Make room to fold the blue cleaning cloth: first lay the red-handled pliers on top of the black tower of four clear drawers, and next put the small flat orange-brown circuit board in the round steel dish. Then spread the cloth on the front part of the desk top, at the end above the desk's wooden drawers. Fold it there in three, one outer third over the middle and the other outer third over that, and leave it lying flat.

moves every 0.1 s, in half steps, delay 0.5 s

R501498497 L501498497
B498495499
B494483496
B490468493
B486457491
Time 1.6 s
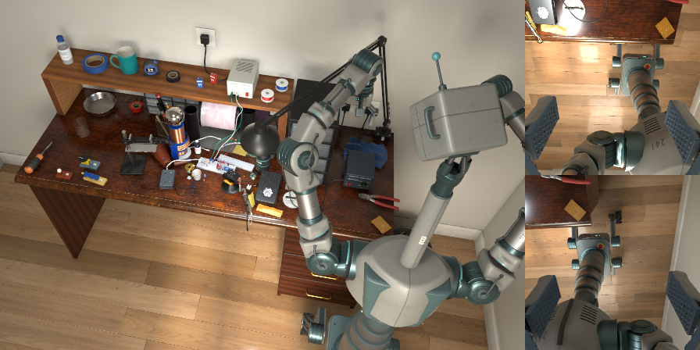C551 R668759497499600500598501481096e704737433 L577749508500600500598500482096e530734456

B484451490
B484453489
B487462491
B492478495
hold
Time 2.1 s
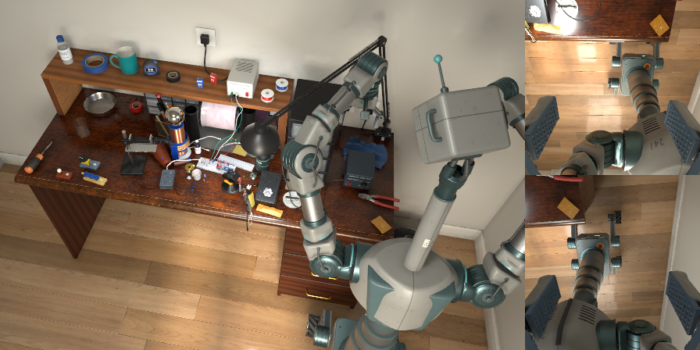C551 R675759493501600499598499480096e711737428 L584750505501600500598499481096e538733454

hold
hold
hold
R509496491
hold
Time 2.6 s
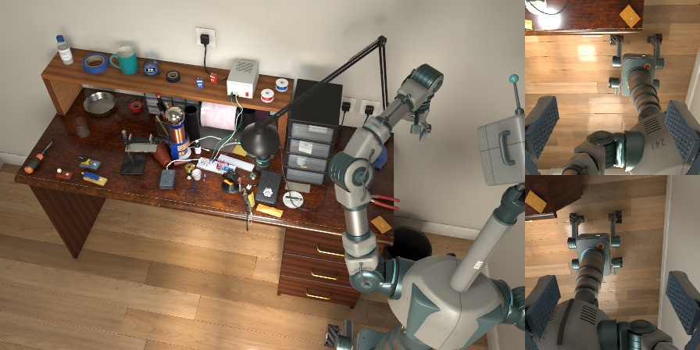C551 R704760477498600501597502477096e732737413 L614748492498600501597502477096e560734444

hold
hold
hold
hold
R495496498 L495498498 B500500500
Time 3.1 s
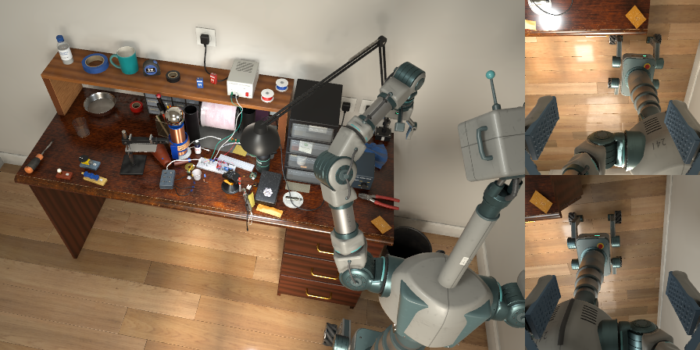C551 R695759480500600500597500477096e730737414 L605750495500600500597500478096e557734445

R493500499501502502500
R492508502499504507500
R485518505497506512500
R475526508495508518500
R464532508494512525500
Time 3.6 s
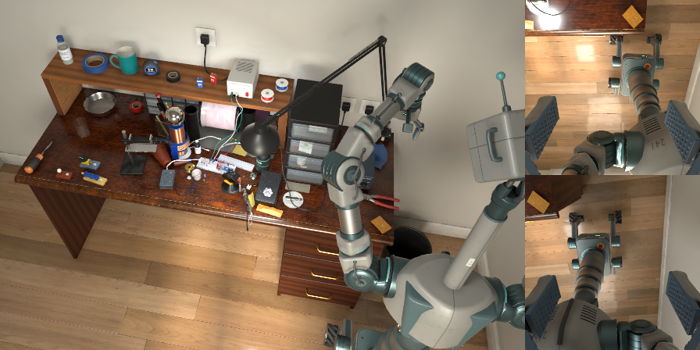C551 R699760479499600500597501477096e732737414 L609749494499600500597501478096e559734445

R457536507490518531500
R447540505486522535500
R440540504480526543500e534540530
R434538500474534548500e540546532
R430532498464540550500e541552531
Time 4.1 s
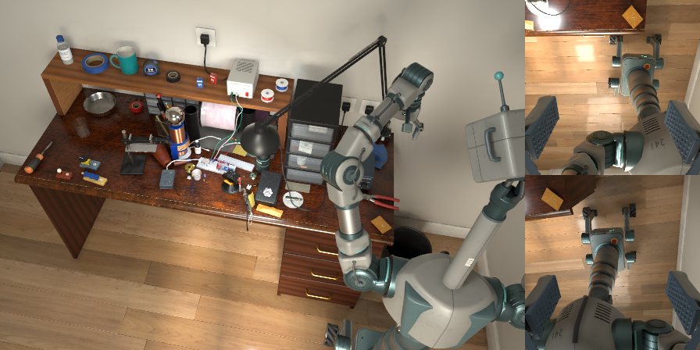C551 R694765481488599497595511471096e734739415 L609749494500600500597500478096e560734445

R426524493454544553500e543556530
R428514492442548556500e545564530
R434502496430552558500e547570524
R444492502417554557500e547574520
R456482510405556556500e547578515
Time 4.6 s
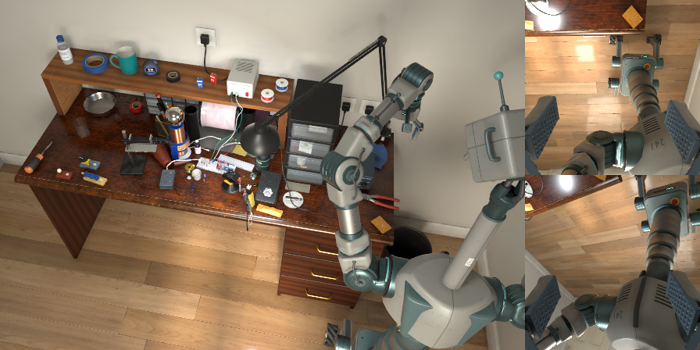C551 R680775483455589489579533448096e742747421 L609749494500600500597500478096e560734445

R468478522394554552500e545582512
R481480535383552551500e539578508
R491488551376550550500e535574503
R501500564372548547500e528566502
R507512572375544544500e520558504
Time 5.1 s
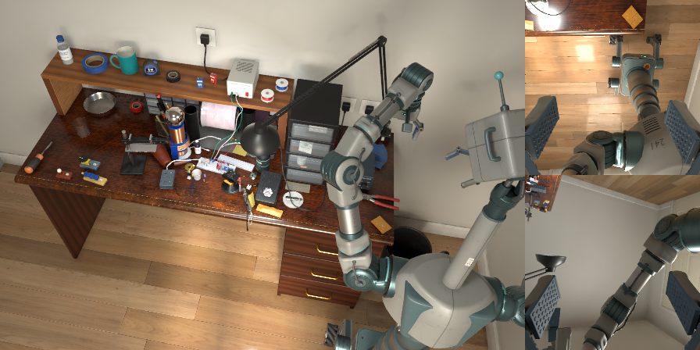C551 R660778483409538481523507403096e754763427 L609749494500600500597500478096e560734445

R508524574379542540500e511548508
R509538571383542538500e508540507
R513550565388542535500e502532510
R513562556393542531500e497526512
R513570542398542528500e495520513
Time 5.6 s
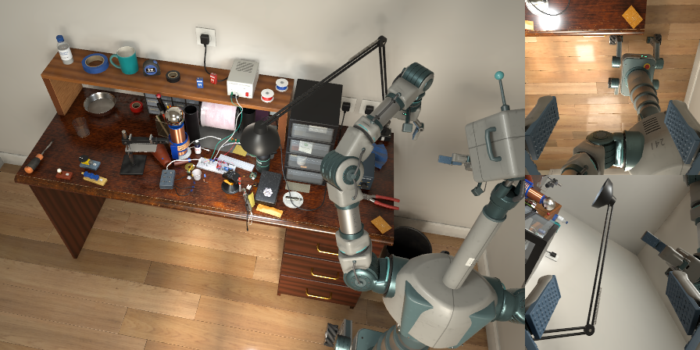C551 R657776497402489517501414449096e764782429 L609749494500600500597500478096e560734444

R516578525403544528500e491520518
R519584511406546527500
R522586494409546523500
R523588478416546518500
R526586466420546514500e490514516
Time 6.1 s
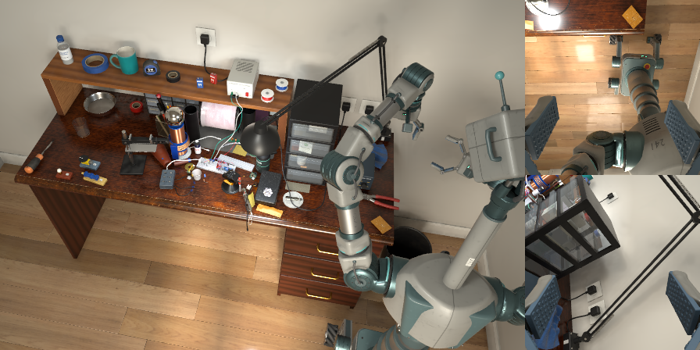C551 R660790514421502561532416544096e765791431 L609749494500600500597501478096e559733444

R527582454426548511500e493518514
R529576444432548506500e490516516
R532568436436546501500e491512513
R533558434443544496500e493512512
R534548433450542493500e489512514
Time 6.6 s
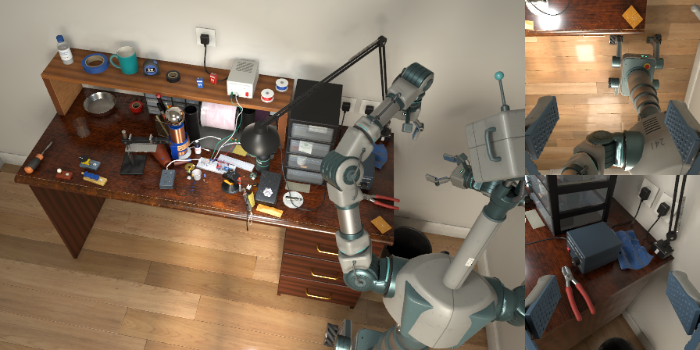C551 R666814514446546570571481568096e764795434 L609749494500600500597501478096e560734445

R533538434455538490500e493514512
R533530438462534489500e494512510
R532522441467532487500e494510510
R530516446472528487500e492512511
R527510454476524487500e492510511
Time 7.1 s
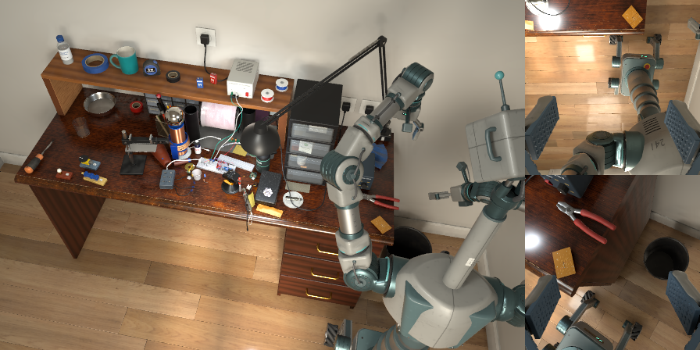C551 R674832500469579552593514534096e762800437 L609749494500600500597500478096e559733444

R522506463481520489500e494506507
R519502471487514491500e495506504
R515500475489510492500e495504504
R509500482492508493500e496506506 L498498496
R505498491e497502504
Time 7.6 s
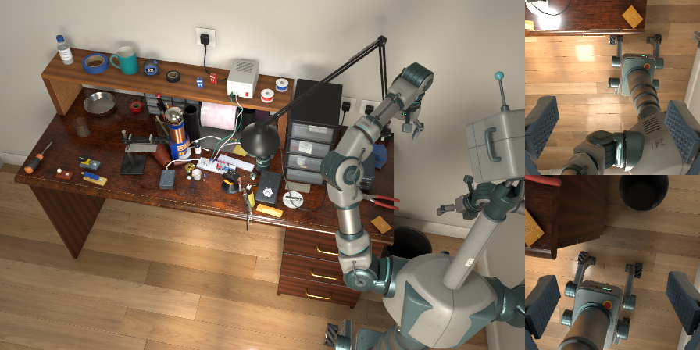C551 R684840482493596527600509496096e761803439 L609749494500600500597500478096e560734445

hold
hold
hold
hold
hold
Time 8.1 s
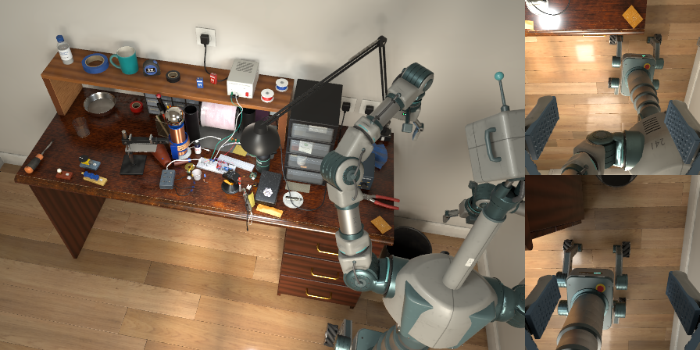C551 R688842475503599517599500484096e760804440 L609749494500600500597501478096e560734445

R498494496
R498494496
hold
hold
hold
L501504502501498502500
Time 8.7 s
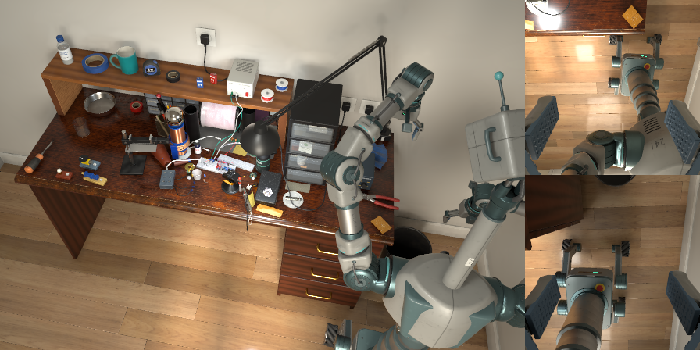C551 R688842475503599517599500484096e760804440 L609749494500600500597500478096e560734445

L506514513500492504500
L510530526498484505500e512514534
L515546537499476507500e511522550
L518564547501468511500e515530559
L521578554502464513500e520536566
L526592559502460514500e524546573
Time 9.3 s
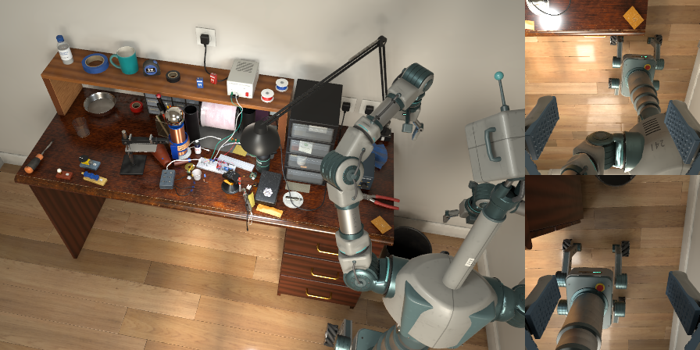C551 R688841475503599517599500484096e760804440 L609750495499600500598501479096e560734445

L528604560504456514500e526556578
L533618560509452514500e524568579
L533626555510450513500e524576579
L534632548513450509500e521586576
L533636542514450507500e520594570
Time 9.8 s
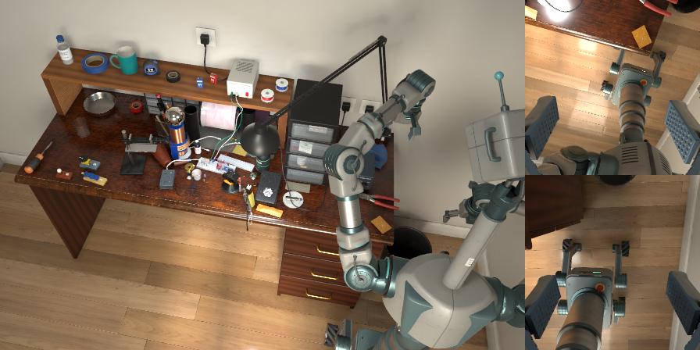C551 R688841475503599517599500484096e760804440 L614767508489599498599511507096e563740457

L534638535515450504500e519600564
L534636526516450501500e517600554
L533630518516452497500e512602545
L531622510515454495500e514602538
Re500500500 L528608502513458494500e508594527
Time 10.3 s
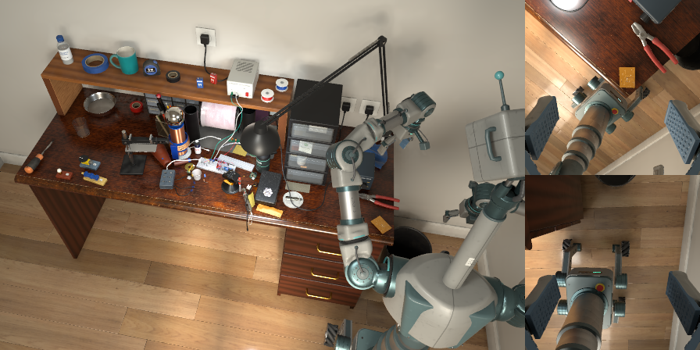C551 R688841475503599517599500484096e760804440 L622798522479598499586520547096e569758478

L523596498512460492500e508588521
L520582495510466493500e503574512
L514566493508472494500e503558507
L512546492506478495500e504546505
L508532494505484496500e504538503
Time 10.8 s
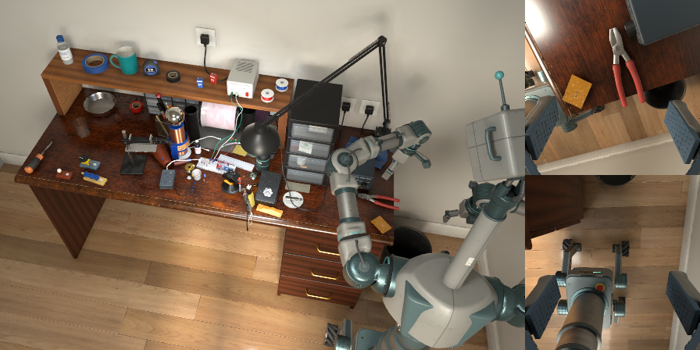C551 R688841475503599517599500484096e760804440 L632838530478598502552510585096e573785492

L504514498
L499502498
L498498496500500500500
hold
hold
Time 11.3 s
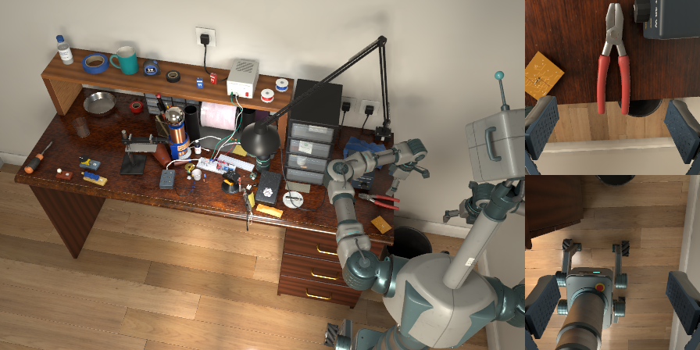C551 R688841475503599517599500484096e760803440 L637858529482598504526501596096e573803495

hold
hold
L498494496
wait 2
L498498496501500502492
L496514497505500520500
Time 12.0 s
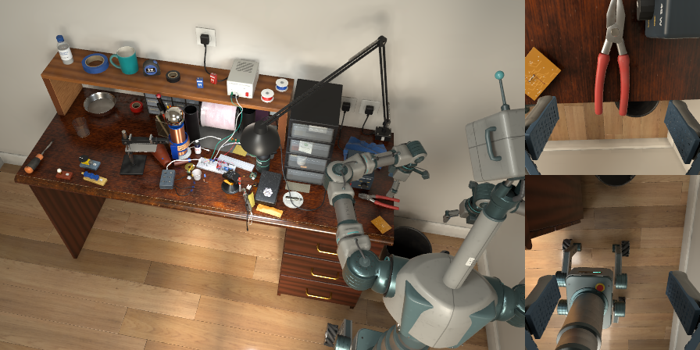C551 R688841475503599517599500484096e760803440 L638859529483598504524500597096e573806495

L496532500509500538484
L497540499511500546500e580504502
L497540499513500547493e590492497
L496538500513500547500e596490492
L492536502512500545497e592506488
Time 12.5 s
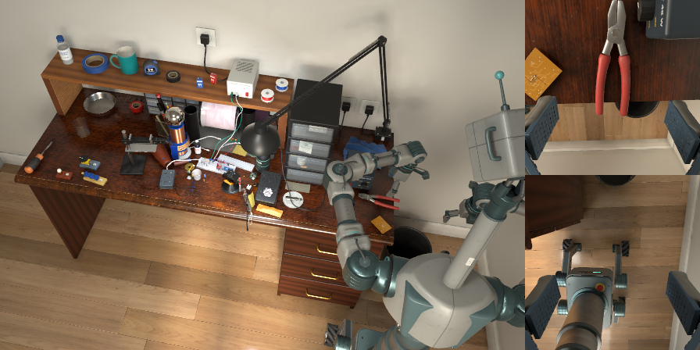C551 R688841475503599517599500484096e760803440 L637859529481598505524500597094e573805495

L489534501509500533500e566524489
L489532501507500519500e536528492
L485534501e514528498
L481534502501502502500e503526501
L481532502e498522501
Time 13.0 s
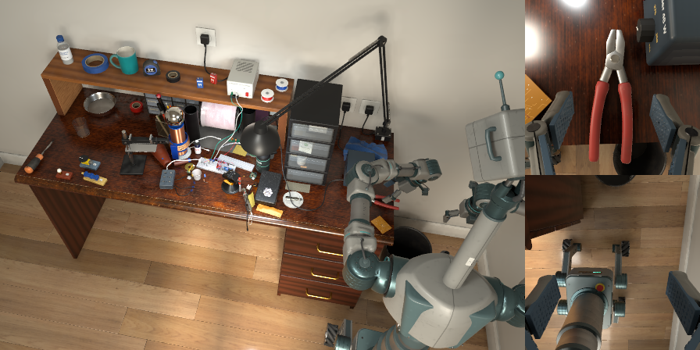C551 R688841475503599517599500484096e760803440 L637870529445583513524501597073e594804495

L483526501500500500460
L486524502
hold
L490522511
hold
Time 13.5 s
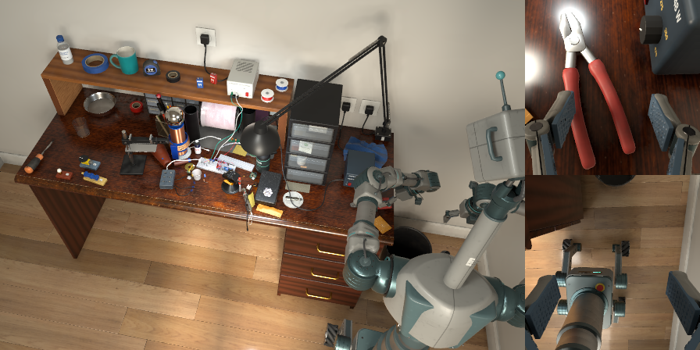C551 R688841475503599517599500484096e760803440 L633880530431570517524501597072e602810493

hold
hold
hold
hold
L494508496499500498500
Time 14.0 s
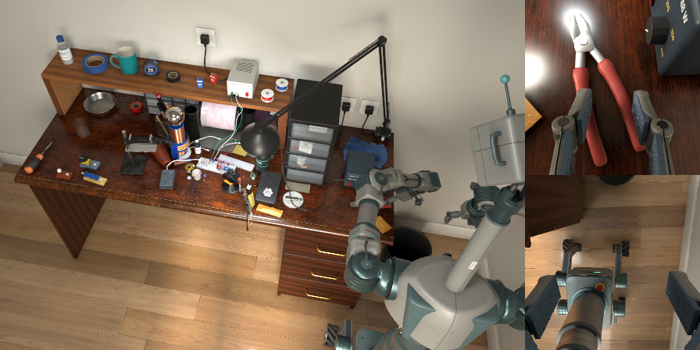C551 R689841474502598517599500484096e760803440 L633879530430570515523502597032e603811493

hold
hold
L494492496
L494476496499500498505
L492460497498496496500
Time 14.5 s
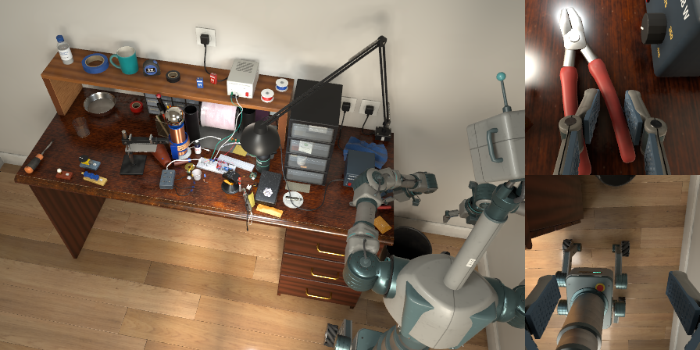C551 R688841475503599517599500484096e759803440 L632883531431570517524500597029e602812493

L489458492499490494522
L483468484498478487500e475476503
L476476478498468481527e467470505
L474480479497466479500e458478504
L475484481496470482500e460490504
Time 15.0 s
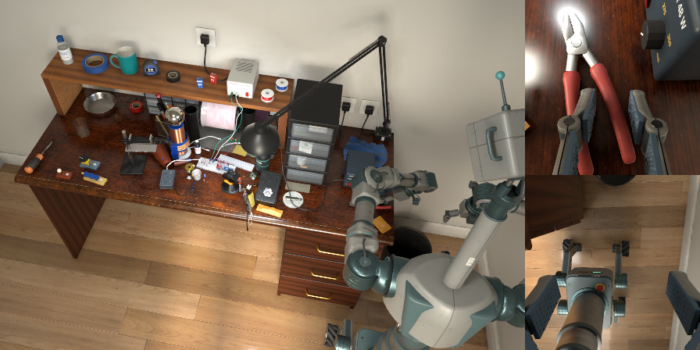C551 R688841475503599517599500484096e760803440 L631880531432571517524500597036e600810494

L483490488498482490500e477500502
L493494494
L499498498500498500500
hold
L497500499499500503500
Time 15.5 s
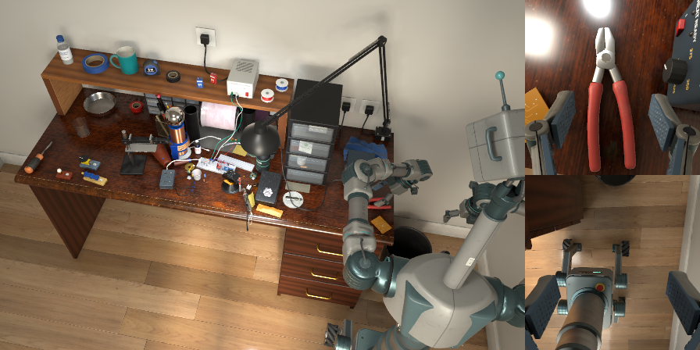C551 R688841475503599517599500484096e760803440 L626873526441580500500500600071e591803495

L493512499499500512500
L488528499500500522500
L487534500500498522500
L487532500500498518500
L486528498501500511500
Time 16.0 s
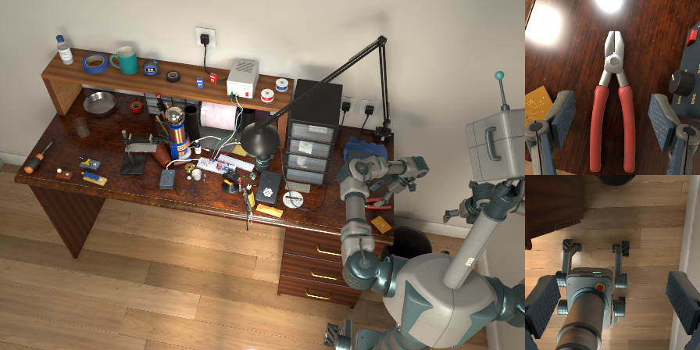C551 R688841475503599517599500484096e760803440 L625872525443582496494501600071e587802495

L488524497
L492514497
hold
hold
L499498498500500500460
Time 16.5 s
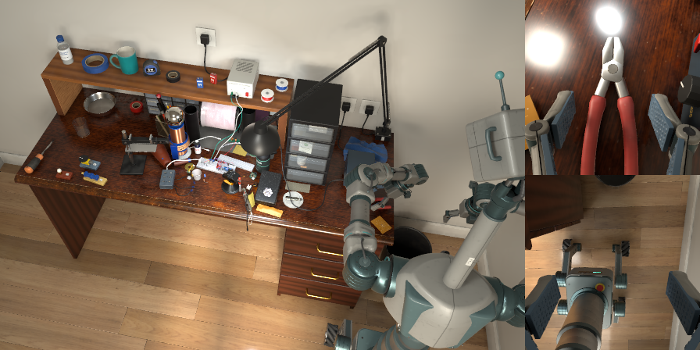C551 R688841475503599517599500484096e760803440 L622879526431572495493501600071e594809495

hold
hold
hold
R497498499
hold
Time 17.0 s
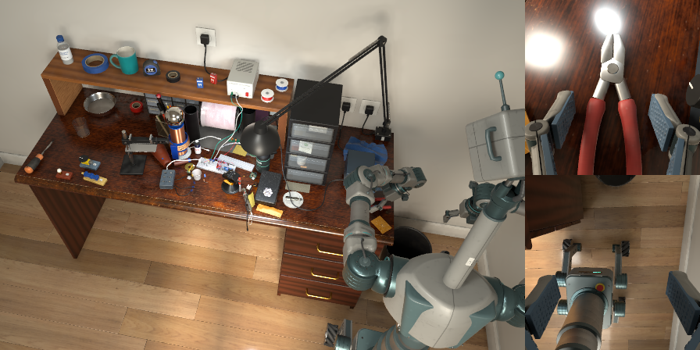C551 R688841475503599517599500484096e760803440 L621883526429571495493500600071e594811495

hold
hold
L497478493499504498500
L495454489499508498500e487466502
L497436488502510499500e495438498
L498432486500510500500e496438495
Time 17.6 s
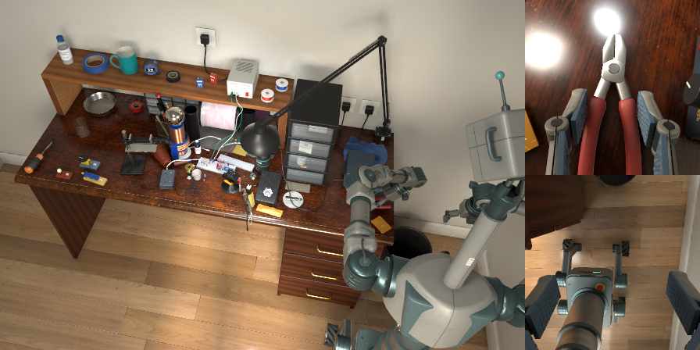C551 R688841475503599517599500484096e760803440 L621883526429571495493500600047e595811495

L498428486498512501500e497442495
L496426486500518500500e496432491
L496416486500530500500e484424485
L497402484500542500500e475420481
L496394482500548500500
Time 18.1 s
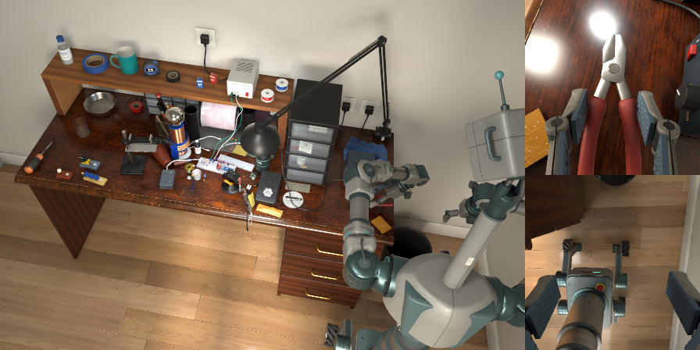C551 R688841475503599517599500484096e760803440 L621873524430571500500500600047e592803495

L494394483500550500500e465418468
L495392485500550500500e464410457
L497394484500550500500e457422456
L495394485500548500500e447440459
L490398489500548500500e436454459
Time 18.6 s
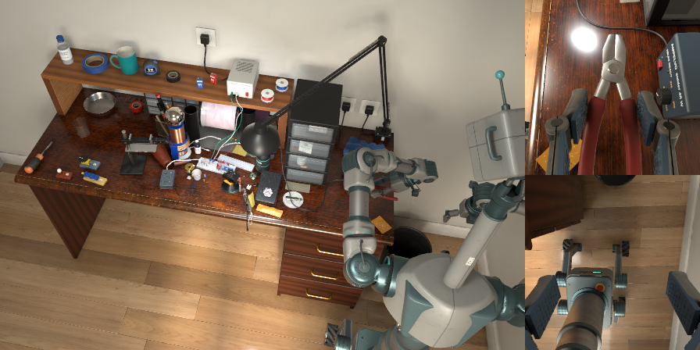C551 R688841475503599517599500484096e760803440 L620851520433571520529500596047e587782491

L485404501500548500500e426468460
L476408509500544500500e422480462
L462412522500524500500e434488467
L448414536500504500500e453494476
L441422548501496502500e463500482
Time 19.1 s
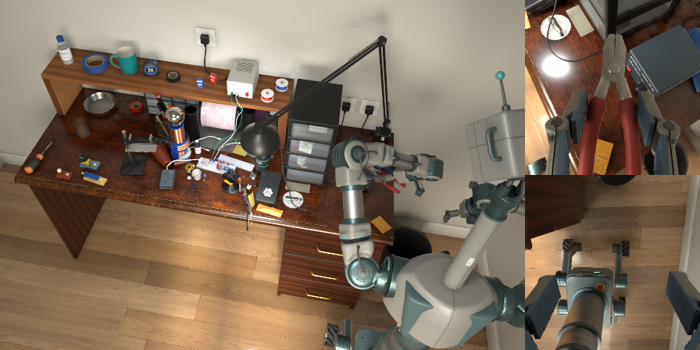C551 R688841475503599517599500484096e760803440 L620822516450571549570499572047e574760480

L435432555501494502500e467504487
L433436559503494501500e473506489
L431438559503494501500e479506492
L432442561502494499500
L433448565
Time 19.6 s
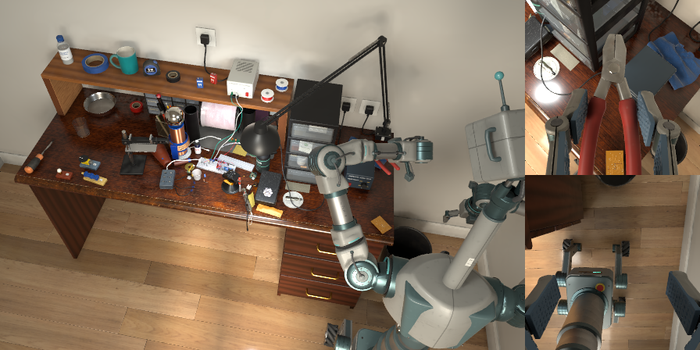C551 R688841475503599517599500484096e760803440 L611801521464571560585500552047e554754469

L436466566501496502500
L442484565
L448500567
L450510568
L452514567
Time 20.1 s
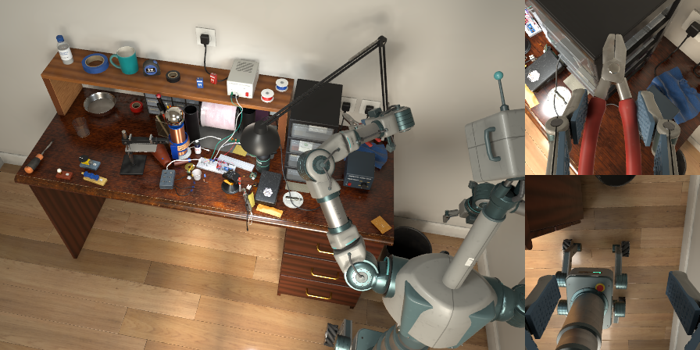C551 R688841475503599517599500484096e760803440 L591783540460572557582500557047e546755466

L454516566
L456514565
L459514559e520518524
L470514545e518516520
L481512531e514516515
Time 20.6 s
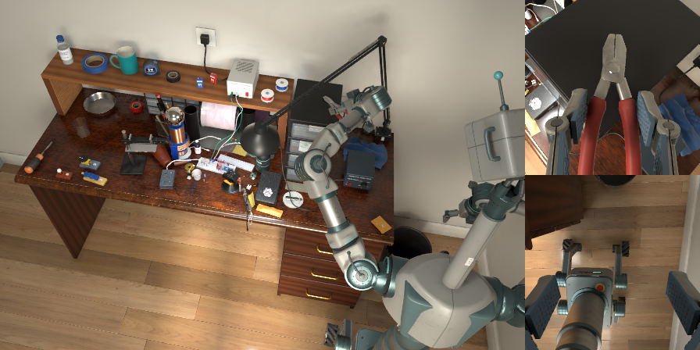C551 R688841475503599517599500484096e760803440 L576781557459572556581501559047e545760469

L489514523e514516515
L491514518502500499500e510514513
L490516516
L491514513
L496506506
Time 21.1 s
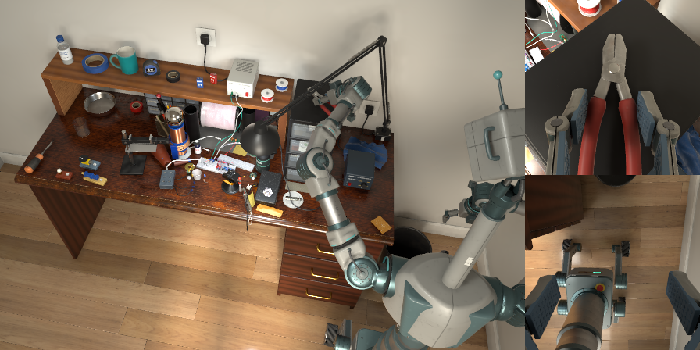C551 R688841475503599517599500484096e760803440 L563787575459572556581501559047e548765475

hold
L502496495
hold
L500496496500500500525
hold
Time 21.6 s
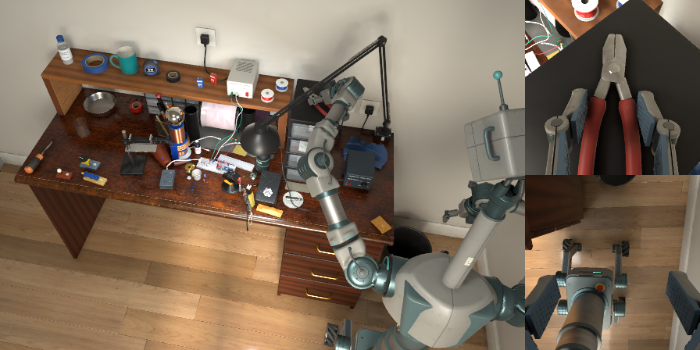C551 R688841475503599517599500484096e760803440 L560791580459571557581500559047e549769477

hold
hold
hold
hold
L505494496
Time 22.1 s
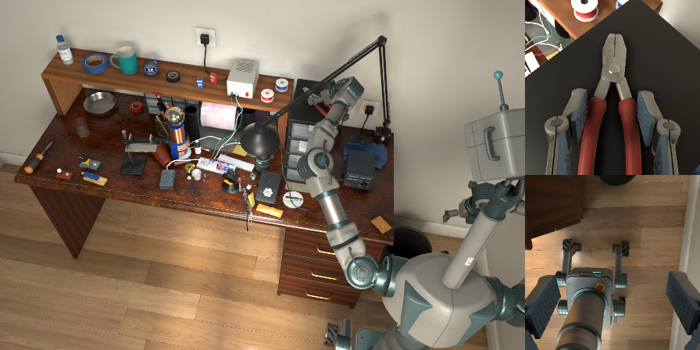C551 R688841475503599517599500484096e760803440 L560792580459571557581500558051e549769478

L512480483
L519466471
L524458462
L530460457
L540470444
L549478430e492476479
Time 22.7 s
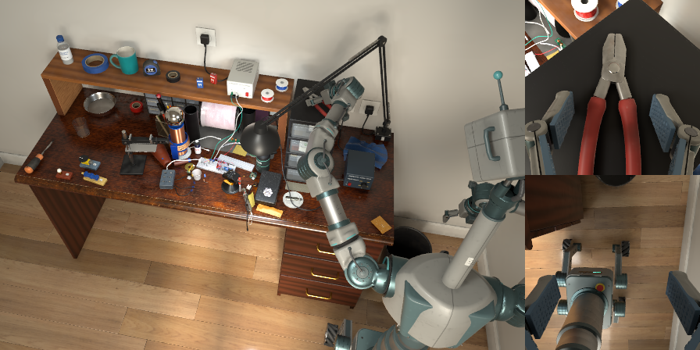C551 R688841475503599517599500484096e760803440 L560792580459571557581500558073e549769478

L558482417e493474477
L565486407e495478480
L565496405e499482483
L564506406497500499500e500484487
L560532407489504496500e497496495
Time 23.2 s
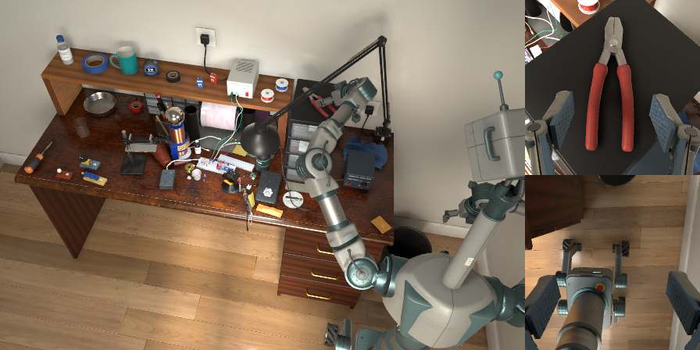C551 R688841475503599517599500484096e760803440 L567783570459571557581500558073e547764473

L555556410482506491500e492508502
L547578418479508488500e487518506
L540590426476508487500e485526511
L537596429475508485500e485530514
L538598431477510484500e490530516
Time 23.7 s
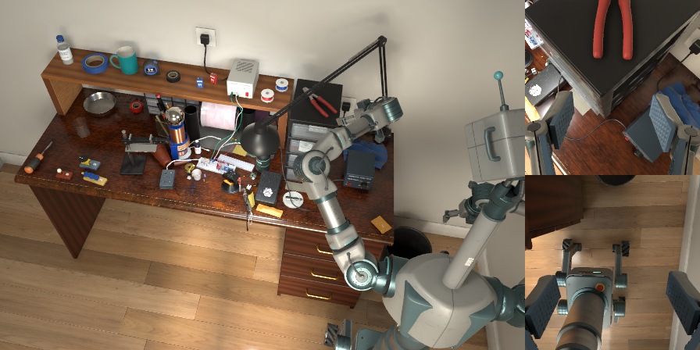C551 R688841475503599517599500484096e760803440 L586782544460571558582499558073e544758467

L543596431478508486500
L550594432478506486500
L558588439479502488500
L562582444482496491500
L567578446485492492500e554512539
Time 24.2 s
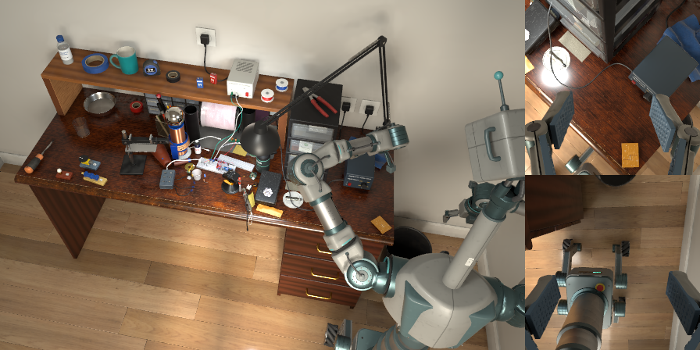C551 R688841475503599517599500484096e760803440 L598806523473584546586500551073e539762467

L570578447485492492500e558512539
L571576449484494490500e561520540
L570574451486494489500
L566570453487494491500
L559564456489494492500
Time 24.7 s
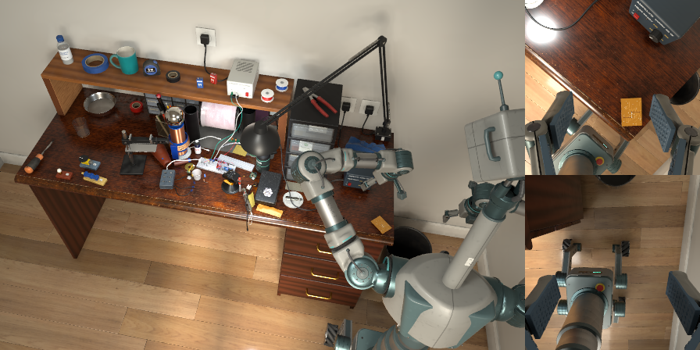C551 R688841475503599517599500484096e760803440 L611828508482593533587500549073e543769474

L546548467492496493500
L533532476493496494500
L515514486
hold
L499498498
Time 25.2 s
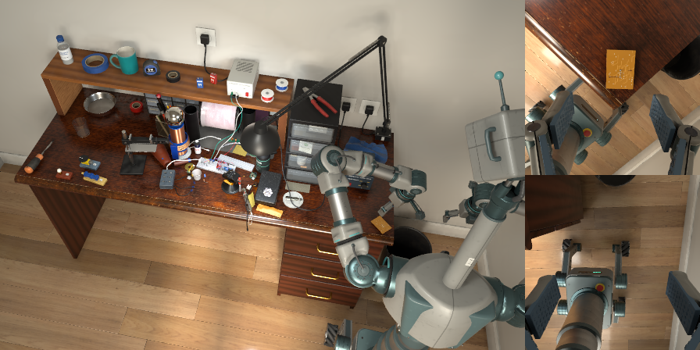C551 R688841475503599517599500484096e760803440 L631851494488598518583500555073e560774485

hold
hold
hold
L495514504516502510500
L493532508533502522500
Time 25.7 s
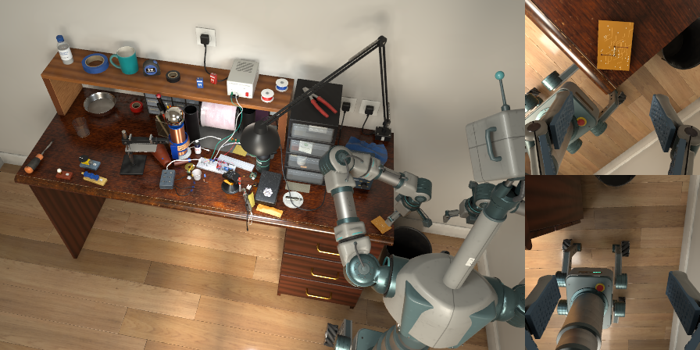C551 R688841475503599517599500484096e760803440 L637857490490598514582500557073e567778488

L493540508540502528500e593490505
L491540509542502529500
L489538510542502529500
L491536509541502525500
L492534511531502519500e567544506
L490534511519500511500e528556513
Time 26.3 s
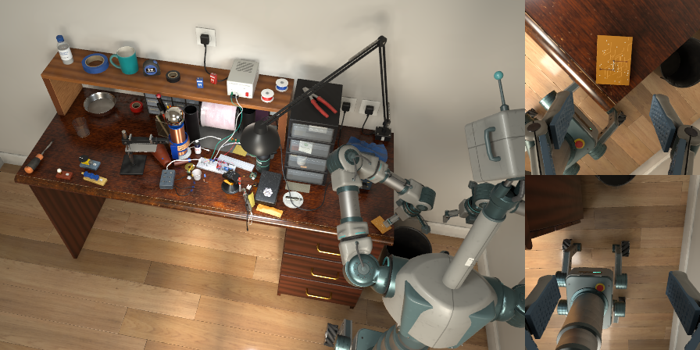C551 R688841475503599517599500484096e760803440 L636862491480594529583500556073e574777489

L487534510507500506500e504548514
Re501506502 L488534512e489546514
L489528514e480548514
L489528510500500500468
L494514505
